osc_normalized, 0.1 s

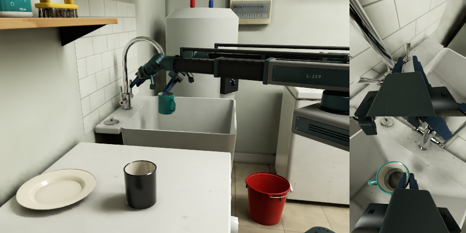R 818 401 929, 15 63 -76, 98 -22 1, 9. L 923 502 976, 82 7 -57, 9 -100 0, 28. Camera -420 1181 1297, 78 -54 -31, -57 -82 -1

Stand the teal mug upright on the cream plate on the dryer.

[0.000, -0.003, -0.001, 0.000, 0.000, 0.000, 1.00, -0.145, 0.003, -0.035, 0.001, 0.044, -0.033, 0.31]
